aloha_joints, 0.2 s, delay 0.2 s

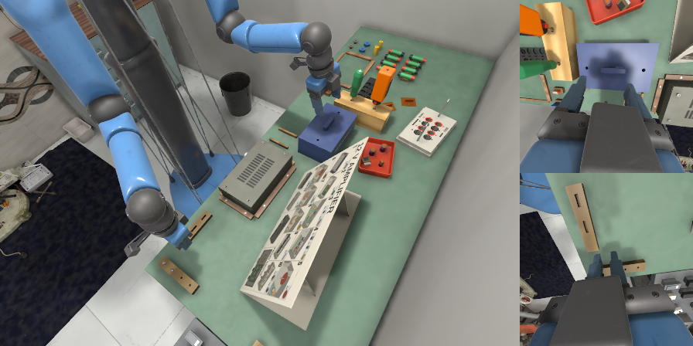R joints 24 2 92 0 -94 -115, 413 -363 77, -1 1 -100, 100 1 -1, 17. L joints -5 8 100 -10 -98 -8, 523 217 172, 18 15 -97, -17 -97 -18, 71. Torso joints 816. Base. Camera 785 -396 780, -39 39 -83, 80 59 -9
[-0.080, 0.145, 1.737, -0.169, -1.705, -0.141, 0.75, 0.420, 0.028, 1.601, 0.006, -1.639, -2.004, 0.19, 0.816, 0.000, 0.000, 0.000]

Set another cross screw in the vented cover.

[-0.079, 0.145, 1.737, -0.169, -1.705, -0.142, 0.75, 0.556, 0.131, 1.384, -0.001, -1.518, -2.141, 0.19, 0.816, 0.000, 0.000, 0.000]
